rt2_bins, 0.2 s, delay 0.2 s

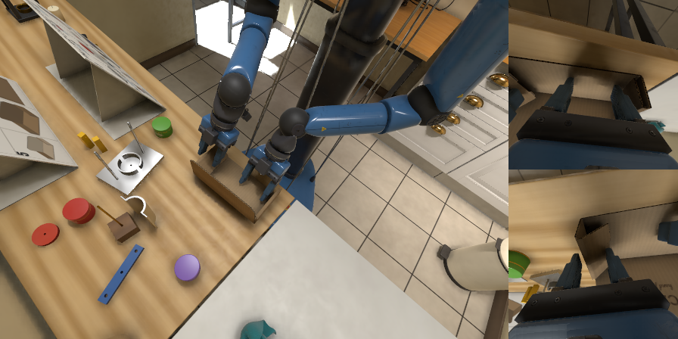R 388 -97 45, 34 -5 -94, -4 100 -7, 46. L 362 58 20, 51 1 -86, 0 100 1, 70. Base. Camera 630 183 634, -44 -23 -87, -65 75 13

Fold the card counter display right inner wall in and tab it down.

0 128 128 128 126 129 128 132 128 128 128 128 128 128 65 128 128 128
